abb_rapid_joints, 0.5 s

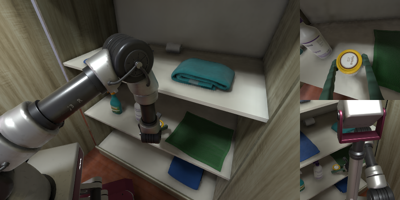R joints -19 61 -1 115 132 48 3, 531 315 55, 33 69 -65, 91 -42 1, 78. Torso joints 8. Camera 356 -238 693, 19 77 -61, 96 -26 -4
MoveAbsJ [-18.9,61.2,-0.8,114.7,131.8,47.7,2.8], vmax, fine, tool0;
g_MoveTo 78.3;
Set_torso [8.0];

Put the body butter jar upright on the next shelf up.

MoveAbsJ [-16.0,57.8,-1.4,119.5,126.1,49.6,2.2], vmax, fine, tool0;
g_MoveTo 70.0;
